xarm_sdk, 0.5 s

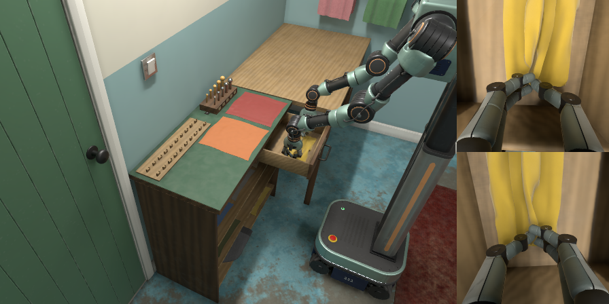R 456 -106 712, 2 17 -98, 100 1 2, 0, tips 0 -5 144, 12 2 145, -12 7 147. L 452 102 713, 2 -22 -98, -100 -1 -2, 0, tips 0 5 144, 12 -5 145, -12 -8 146. Base. Camera 162 1356 1828, 34 -67 -66, -89 -46 1
right.set_servo_cartesian([456.1, -106.3, 712.1, 179.0, -10.0, 90.9])
right.set_gripper_position(0)
right.move_thumb(0.0, -4.8, 144.4)
right.move_index(11.5, 1.6, 145.0)
right.move_middle(-11.5, 6.9, 146.9)
left.set_servo_cartesian([452.1, 102.2, 712.8, -178.7, -12.5, -89.5])
left.set_gripper_position(0)
left.move_thumb(0.0, 5.5, 143.8)
left.move_index(11.5, -4.6, 145.2)
left.move_middle(-11.5, -7.7, 146.2)
base.move(0.0, 0.0, 0.0)

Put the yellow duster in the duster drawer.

right.set_servo_cartesian([459.4, -105.3, 707.4, 177.1, -8.8, 90.9])
right.set_gripper_position(2)
right.move_thumb(0.0, 0.6, 141.8)
right.move_index(11.5, -0.4, 143.6)
right.move_middle(-11.5, -0.4, 143.9)
left.set_servo_cartesian([454.3, 101.8, 708.3, -177.1, -11.9, -89.2])
left.move_thumb(0.0, 2.0, 142.4)
left.move_index(11.5, -3.3, 144.8)
left.move_middle(-11.5, -3.4, 144.9)
base.move(0.1, 0.2, 0.0)
